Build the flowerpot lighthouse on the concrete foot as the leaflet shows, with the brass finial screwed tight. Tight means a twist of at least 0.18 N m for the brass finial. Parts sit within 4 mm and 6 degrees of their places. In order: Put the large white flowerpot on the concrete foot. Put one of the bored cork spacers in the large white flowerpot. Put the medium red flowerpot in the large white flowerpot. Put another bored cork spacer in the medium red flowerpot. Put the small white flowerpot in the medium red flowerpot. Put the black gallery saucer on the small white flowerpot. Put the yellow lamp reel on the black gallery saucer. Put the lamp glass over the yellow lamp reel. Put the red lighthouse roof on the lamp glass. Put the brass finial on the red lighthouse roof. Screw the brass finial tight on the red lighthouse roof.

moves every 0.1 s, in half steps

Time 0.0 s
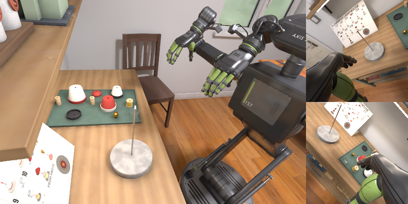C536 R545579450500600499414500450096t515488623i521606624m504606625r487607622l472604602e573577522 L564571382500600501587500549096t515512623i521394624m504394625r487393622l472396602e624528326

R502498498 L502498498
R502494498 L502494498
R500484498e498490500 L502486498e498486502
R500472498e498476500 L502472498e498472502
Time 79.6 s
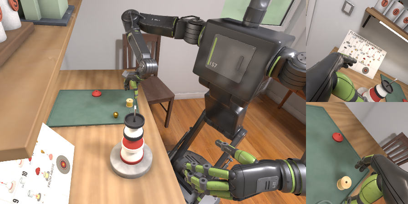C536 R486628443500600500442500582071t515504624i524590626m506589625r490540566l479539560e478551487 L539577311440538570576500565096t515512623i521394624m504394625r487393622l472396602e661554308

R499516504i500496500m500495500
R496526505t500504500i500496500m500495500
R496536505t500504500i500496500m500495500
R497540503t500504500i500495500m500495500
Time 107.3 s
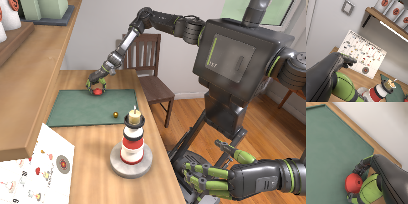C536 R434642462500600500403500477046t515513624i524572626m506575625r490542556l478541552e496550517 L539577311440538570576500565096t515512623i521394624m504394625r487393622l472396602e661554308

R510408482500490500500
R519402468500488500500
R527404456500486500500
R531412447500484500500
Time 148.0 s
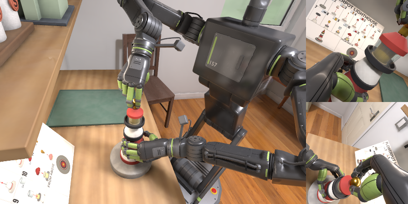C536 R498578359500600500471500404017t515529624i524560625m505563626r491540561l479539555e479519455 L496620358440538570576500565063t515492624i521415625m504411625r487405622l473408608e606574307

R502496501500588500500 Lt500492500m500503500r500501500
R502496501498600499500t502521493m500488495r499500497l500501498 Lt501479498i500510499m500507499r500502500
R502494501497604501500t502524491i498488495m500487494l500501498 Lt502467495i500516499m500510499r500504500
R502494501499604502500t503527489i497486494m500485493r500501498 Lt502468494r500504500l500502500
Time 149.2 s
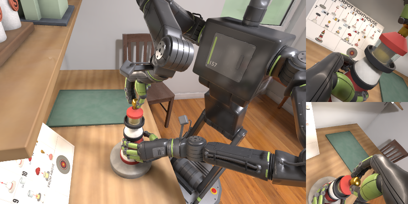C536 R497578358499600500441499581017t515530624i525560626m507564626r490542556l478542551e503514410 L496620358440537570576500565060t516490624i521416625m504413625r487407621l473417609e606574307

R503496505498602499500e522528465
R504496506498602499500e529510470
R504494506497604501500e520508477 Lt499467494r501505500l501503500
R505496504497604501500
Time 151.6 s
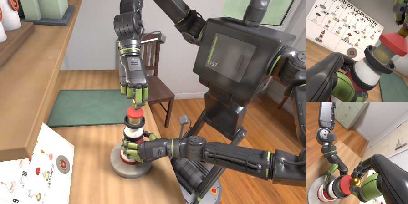C536 R498578359500600500533499406017t516530624i524560625m506563625r490543556l478542551e490500450 L496620358440538570576500565060t515490625i521417625m504413625r487407621l472417609e606574307

Rt500504499i500498499m501498499 L501500503
R499498502500498500500t500498500i500501500m501502500 L501502503
R501498503500494500500t500496500i500503500m500503500 L501504503
R501498503500486500500t500494500i500509500m500506500r500499501l500500501
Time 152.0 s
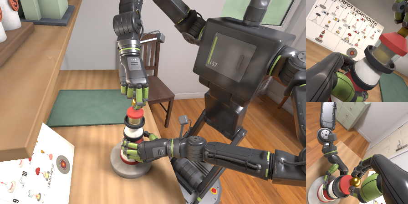C536 R498578359500600499535499406022t516527624i525562625m506566626r490543556l478542551e490500450 L496620358440537570576501565060t515490625i521417625m504413625r488408621l472417609e606574307

R499500502502468501500t499491500i500513500m500509500r500498504l500498504 L501506503
R501500503502446501500t499495500i499509500m500506500l501497504
R501500503503422499500m500502500r500499506l500499504
R499500502503406499500i499500500l501500502 L501506503
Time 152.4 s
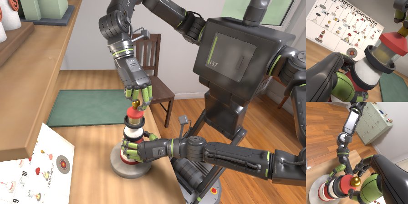C536 R498578359500600500575500434038t515520624i524573625m506573626r490541561l478540555e484511447 L496620358439537570576501565060t516490625i521417625m504413625r488408621l473417609e606575307

R500500500503398499500t500501501i500499500r500500504l501500502
R502500501503396499500
R502498501503396499500t500501500r500500502l500500502
R502498501503396499500l500500502
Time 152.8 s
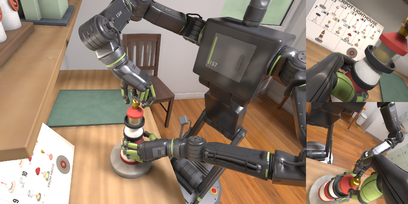C536 R497578359501600500600499505036t515521624i524572625m506573626r490541565l479539557e486523429 L496620358439537570576501565060t516490625i521417625m504413625r488408621l473417609e606575307

R502498501502396501500 L501506503
R504498501502398501500r500499501l500500502
R503496503502410501500e551504429 Ll501501500
R501496503502420501500e560476442
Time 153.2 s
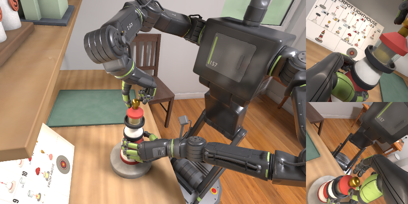C536 R498578359502600500572499569036t515521624i524572625m506573626r490540566l478539560e496526412 L496620358439537570576501565060t516490625i521417625m504413625r488408621l473417609e606575307

R499494502501420503500e568456449
R499494502501408503500e563458458
R499496502502400501500
R499498502502398501500e504490499
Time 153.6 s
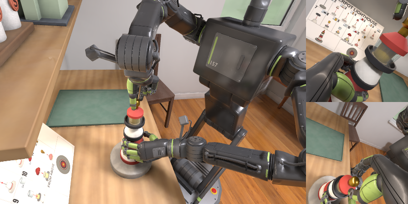C536 R498578359500600501511499599036t515521624i524572625m506573626r490540566l478539560e507517404 L496620358439537570576501565060t516490625i521417625m504413625r488408621l473417609e606575308

R499500502502398501500e478504516
R497500501500396500500e468504525
R500496500500396500500
R503496499500398500500
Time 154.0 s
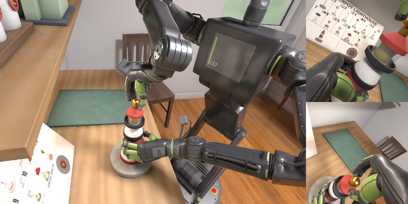C536 R497578358500600500437500578036t515521624i524572625m506573626r490540566l478539560e502516410 L496620358439537570576501565060t516490625i521417625m504413625r488408621l473417609e606575308

R502496501502398501500
R501498503503398499500e476468551
R501498503501398498500
R501498503501398498500e455494569
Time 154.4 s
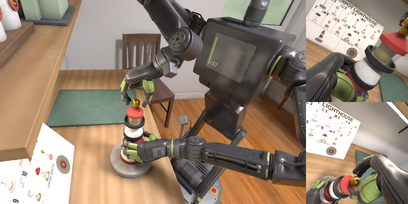C536 R498578358500600500401500512036t515521624i524572625m506573626r490540566l478539560e496509421 L496620358439537570576501565060t516490625i521417625m504413625r488408621l473417609e606575308

R501498503500398500500
R501500504500398500500
R501500504501398498500
R501500504503396499500
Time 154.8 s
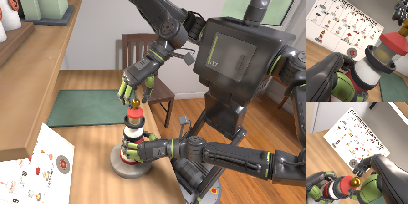C536 R498578358500600500421500439036t515521624i524572625m506573626r490540566l478539560e486511439 L496620358439537570576501565060t516490625i521417625m504413625r488408621l473417609e606575308

R501500504500400500500
R501500504500408500500
R499502504501416498500
R497500501501430498500
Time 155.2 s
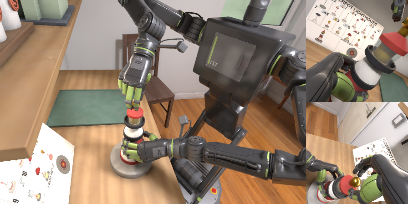C536 R498578359499600500471500404036t515521624i524572625m506573626r490540566l478539560e480519454 L496620358439537570576501565060t516490625i521417625m504413625r488408621l473417609e606575308

R497500501501450498500
R499500502501474498500
hold
R502498501498498499500
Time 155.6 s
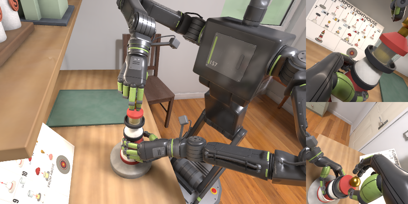C536 R498578359500600500494500400036t515521624i524572625m506573626r490540566l478539560e478522456 L496620358439537570576501565060t516490625i521417625m504413625r488408621l473417609e606575308

hold
hold
Lt497467493r500505501l499502500
hold
hold
R502500501 Lr500504500l500503501
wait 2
Lt496467493l501501500
hold
R502498501502502501500t500504500i500495500m500494500
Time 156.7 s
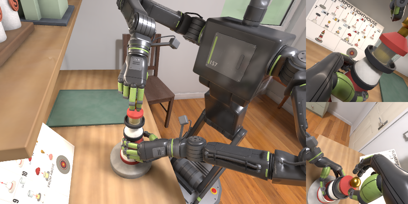C536 R498578359500600499494499400036t515521624i524572625m506573626r490540566l478539560e478523456 L496620358439537570576501565060t516490625i521417625m504413625r488407621l473417609e606575308

R502498501502504501500
R502498501500504500500t500504500i500495500m500494500
Rt500503500i500495500m500494500
Rt500503500i500495500m500494500
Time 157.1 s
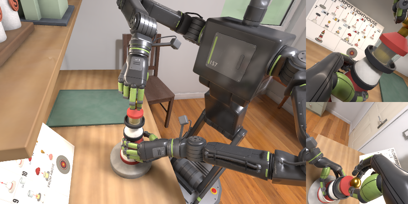C536 R498578358500600500492500400025t515526624i524566625m506565626r490540566l478539560e478522456 L496620358439537570576501565060t516490625i521417625m504413625r488407621l473417609e606575308

Rt500504500i500495500m500494499
Rt500499500i500495500m500499499
Ri500495500
Ri500495500
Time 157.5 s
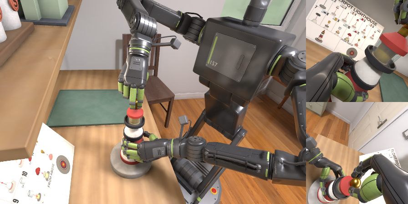C536 R498578358500600500492500400022t515526624i524561625m507564626r490540566l478539560e478522456 L496620358439537570576501565060t516490625i521417625m504413625r488407621l473417609e606575308

Rt500506499i499498499m500496499
Rt501517496i498493497m499491497r500500498l501500498
Rt502526492i498489495m499487495r500500497
R501498503500514500500t502523493r500500497l501500497
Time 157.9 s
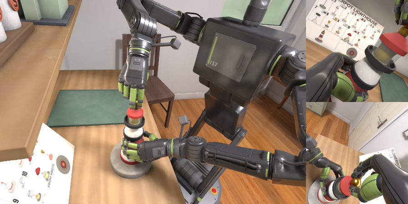C536 R498578358500600500492500400017t515529624i524558625m506563625r490540564l479539558e478522456 L496620358439537570576501565060t516490625i521417625m504413625r488407621l473417609e606575308

R499496502498536499500t501521493r500500497e510476489
R500496500500560500500i498491497r500500497l501500498e508482475
R500496500499582502500r500500497l500500498
R500496500497596501500t502521493i497490497m500486494r500500497l500500498
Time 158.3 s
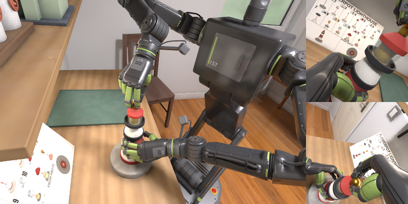C536 R498578358500600500452500412016t515529624i524558625m506564626r490540561l479540555e480518450 L496620358439537570576501565060t516490625i521417625m504413625r488407621l473417609e606575308

R500496500497602501500t502524491i497489496m500485493l500500498
R500496500500604500500t503527490i497487495m499483492r500501497l500501498
R502496501500604500500t503528489m499482492l500501498e546476408
R501496503500604500500l500501498e550480414
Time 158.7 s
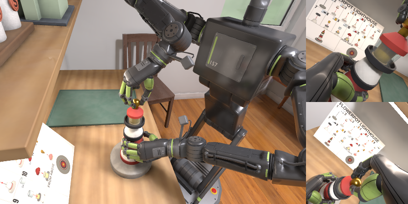C536 R497579358500600500404500471016t515530624i524557625m506564626r490540557l479540553e488513432 L496620358440537570576501565060t516490625i521417625m504413625r488407621l473417609e606575308

R501494503500604500500i497487494m499482491r500501499
R503496503500604500500
R503496505498604499500e544510432
R504496506498604499500r499502499l500501499e550500441
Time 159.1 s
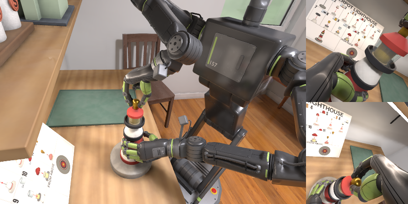C536 R497579358499600500412499547016t515530624i523558625m505564626r490541557l478541551e497513417 L496620358440537570576501565060t516490625i521417625m504413625r488407621l473417609e606575307

R504494506498604499500
R507494504499604497500
R506496506499604497500e524528461 Lr501505501l499502500
R507496504499604497500e530512466
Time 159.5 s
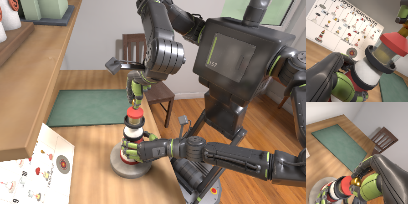C536 R496579358499600500462499592016t516530624i523558625m505563626r490543556l478542551e504518407 L496620358440537570576501565060t516490625i521417625m504413625r488407621l473417609e606575307

R509496505496604499500e523506474
R508496503496604499500e508514488 Lr500504500l500503501
R508496501496604499500e479528506
R508498501494604498500e451534528
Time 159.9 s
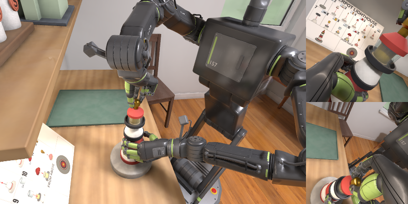C536 R497579359498600501547500589016t516530624i523558625m505563625r490543556l478542551e505520405 L496620358440537570576501565060t516490625i521417625m504413625r488408622l472417609e606575307

R506500500494604498500e442522546 Lm501510498l501501500
R506500500494604498500
R507500498494604498500
R505500497496606499500t501528489i498487495e445490587
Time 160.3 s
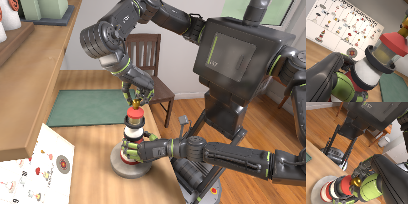C536 R497578360499600501595501531016t516530624i523558625m505563625r490543556l478542551e493520418 L496620358440537570576501565060t516490625i521417625m505413625r488407622l473417609e606575307

R503500497496606499500
R501500496494606500500
R501500496496606501500
R499500496496606501500
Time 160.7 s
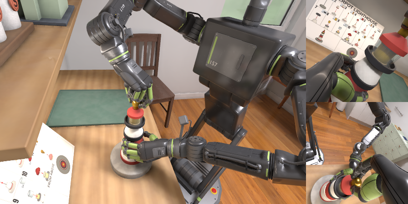C536 R498578360500600501589501455015t512530624i524556624m505563625r490543556l478542551e485514438 L496620358440538570576501565060t515490625i521417625m505413625r488407622l473417609e606575307

R498498493496606501500i498490496
R497498495496596501500e522440548
R495496496496572501500t507529489e522454529
R495496496496546501500
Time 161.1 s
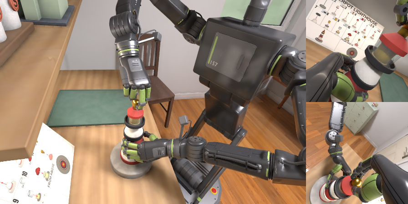C536 R499578359501600501542500409015t510530623i524555624m506564625r490543556l478542551e488503449 L496620358440537570576501565060t515490625i521417625m505413625r488407622l473417609e606575308

R494496498497522503500
Rt510529489i497492497m500481491
hold
hold
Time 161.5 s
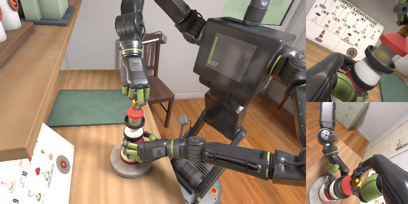C536 R499579359500600500533500406015t511530624i524555624m508564625r490543556l478542551e491500449 L496620358440537570576500565060t515490625i521417625m505413625r488407622l473417609e606575308

R494496498t506517495i499495498m498489496 L501504503t498481498i500509500m499506500r500502500
R494494498t500502500i500499500m499499500 L502500501t500498500i500501500m500501500r500501500l500501500
Rt499498500i500502500m499502500 L504498499t500502500i500498500m500498500r500498500l500499500
R494488498t500496500i500504500m500504500 L506496496t500504500i500496500m500496500r500496500l500497500
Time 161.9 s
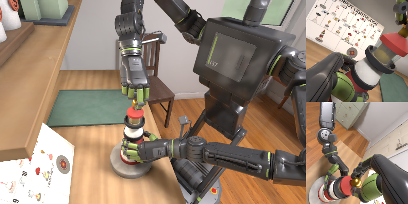C536 R499578359500600500533500406020t510527624i524558625m507566626r490543556l478542551e491499449 L497620357440538570576500565064t516492625i522415626m505411625r488406622l473416609e606574307

R497470503t501492499i501512499m500508499r500499502l500499501 L519486481t499511500i500491500m500491500r500493500l500489498
R499450508t503480499i500525499m500520499r500498504l500498504 L536474462t499521498i499480499m500483500r500491500l500482494
R506432525500500500500t503483500i499527499m499516499r500499503l501497504 L552466446t500517498i499484499m499486500r500493500
R511424544t503490501i499515501m499509500r500499506l501499505 L563462433t500508499m499494500r500494500l499492496
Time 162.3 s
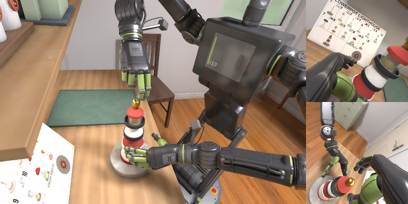C536 R499567362500600499533500406060t513509624i524585624m506584625r490541559l478539554e493495454 L505615347440538570576500565096t515512623i521395625m505394626r488396622l473398604e616571304

R512434563i499503501 L566460429r500497500
R513452580r500500504l501500503e509492581 L562462430t500499500r499500500
R514470589r500500502l500500502e497514592 L549468443r500501500
R513482587r500500502l500500502e488534593 L535476459
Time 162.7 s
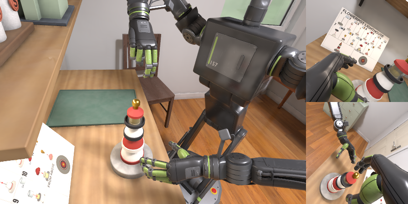C536 R502558379500600499533499406061t515509625i524585625m506584625r490541564l478539558e495493472 L517608333440538570576500565096t515511623i521395625m504395626r488395622l472397603e634567303

R510492571501502498500e487540576 L520488479
R508498551e490534554
R506498527r500499501e494518525 L499496502
R503498509
